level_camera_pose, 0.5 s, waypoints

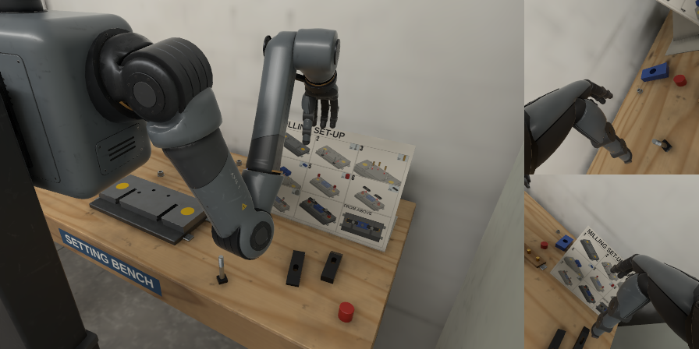R 125 295 744, 0 100 0, 37 0 93, 96, tips 17 -13 122, 29 106 123, 6 107 125, -18 107 121. L -276 427 1162, 2 98 20, -85 12 -51, 96, tips 17 13 122, 29 -106 123, 6 -107 125, -18 -107 121. Base. Camera 637, 1 49 87, 100 -2 0
R531574436500600500537500593096t500500500i500500500m500500500r500500500 L431607540502598520415512449096t500500500i500500500m500500500r500500500 B500500500

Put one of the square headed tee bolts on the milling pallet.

L427610536499600501424500435096
